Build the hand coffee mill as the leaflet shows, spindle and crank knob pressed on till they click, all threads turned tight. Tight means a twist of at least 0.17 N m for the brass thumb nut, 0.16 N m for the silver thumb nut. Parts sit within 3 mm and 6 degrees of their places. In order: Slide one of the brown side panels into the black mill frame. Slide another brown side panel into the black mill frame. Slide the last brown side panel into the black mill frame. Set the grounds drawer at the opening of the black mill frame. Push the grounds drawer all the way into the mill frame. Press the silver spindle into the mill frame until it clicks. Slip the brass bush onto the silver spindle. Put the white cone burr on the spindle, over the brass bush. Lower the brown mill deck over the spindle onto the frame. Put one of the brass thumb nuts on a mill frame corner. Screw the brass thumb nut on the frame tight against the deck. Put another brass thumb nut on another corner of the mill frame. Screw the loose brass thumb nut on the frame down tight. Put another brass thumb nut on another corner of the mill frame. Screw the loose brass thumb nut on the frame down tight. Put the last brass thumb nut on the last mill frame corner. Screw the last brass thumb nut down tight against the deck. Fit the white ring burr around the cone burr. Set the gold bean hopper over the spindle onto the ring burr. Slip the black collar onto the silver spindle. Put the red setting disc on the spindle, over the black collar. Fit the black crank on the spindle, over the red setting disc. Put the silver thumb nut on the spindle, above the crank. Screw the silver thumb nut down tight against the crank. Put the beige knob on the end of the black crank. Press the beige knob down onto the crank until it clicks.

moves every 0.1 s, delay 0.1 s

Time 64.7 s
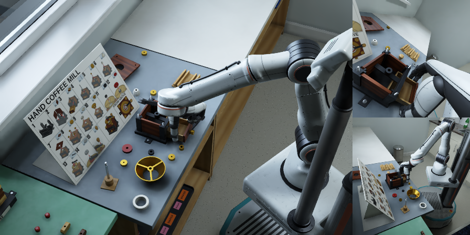C548 R511835539499600498540503591093t521509676i534624678m509624678r486557594l469555585e596722504

R517500492501501501500t500504500i500497500m500497500
R509500496501502502500t500509500i500491500m500492500
R504500499501503503500t500513500i500488500m500488500
R501500500502504503500t500512500i500488500m500488500
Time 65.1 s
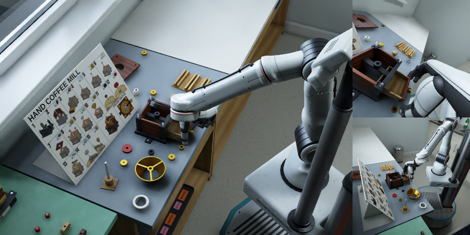C548 R517835536496600500543502590081t521516676i534618678m509618678r486557594l469555585e601721503

R501500500502504503500t500510500i500501500m500488500
R501500499502503503500t500509500i500504500m500488500
R501500499502503504500t500509500m500489500
R501500500503503504500t500509500m500496500
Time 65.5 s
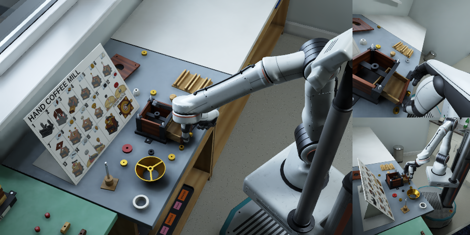C548 R517835536491600503547501588058t521529676i534615678m509602678r486557594l469555585e602721503

R501500500503503503500t500502500m500496500
R501500499502503503500t500502500
R501500499502503503500t500499500i500499500m501500500
R501500500502503504500t501506499i500495500m500498499r500501498l501501498
